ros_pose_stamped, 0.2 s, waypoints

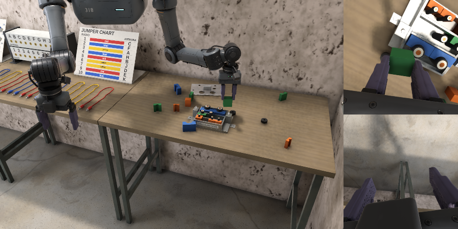R 565 -81 212, 0 0 -100, 0 -100 0, 94. L 193 542 118, 8 0 -100, -2 -100 0, 38. Base. Camera 1354 363 775, -84 -6 -55, -6 100 -3
right_pose: {position: {x: 0.5646, y: -0.0808, z: 0.2118}, orientation: {x: 1.000, y: 0.000, z: 0.000, w: 0.001}}
right_gripper: {position: 0.0940}
left_pose: {position: {x: 0.1927, y: 0.5418, z: 0.1177}, orientation: {x: -0.999, y: 0.009, z: -0.038, w: 0.001}}
left_gripper: {position: 0.0381}
base: {forward: 0.0000, left: 0.0000, turn_left: 0.000}

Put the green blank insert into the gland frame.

right_pose: {position: {x: 0.5648, y: -0.0805, z: 0.2120}, orientation: {x: 1.000, y: 0.000, z: 0.000, w: 0.000}}
left_pose: {position: {x: 0.2511, y: 0.5009, z: 0.1157}, orientation: {x: -0.986, y: 0.157, z: -0.056, w: -0.007}}
left_gripper: {position: 0.0287}
base: {forward: 0.0001, left: 0.0000, turn_left: 0.000}
